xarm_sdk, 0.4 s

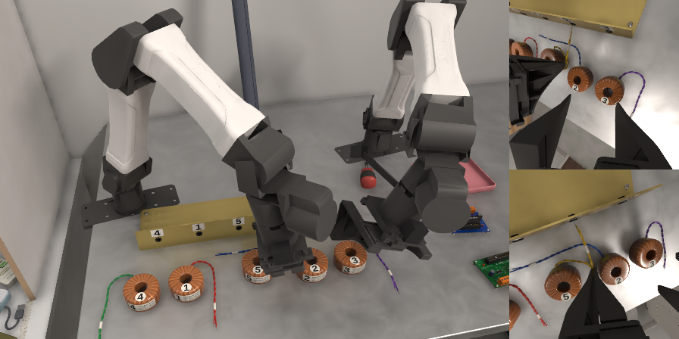R 315 -51 894, 3 24 -97, 27 93 24, 2. L 357 51 930, -5 -42 -91, 8 90 -42, 75. Camera 753 -268 1465, -73 26 -63, 34 94 0
right.set_servo_cartesian([315.3, -51.2, 894.3, 166.3, -2.3, 164.5])
right.set_gripper_position(22)
left.set_servo_cartesian([357.0, 50.9, 929.9, -155.2, -0.7, 174.3])
left.set_gripper_position(850)

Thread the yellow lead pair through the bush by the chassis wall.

right.set_servo_cartesian([311.2, -50.2, 893.8, 166.2, -2.2, 164.6])
right.set_gripper_position(0)
left.set_servo_cartesian([357.2, 51.1, 930.0, -155.2, -0.7, 174.3])
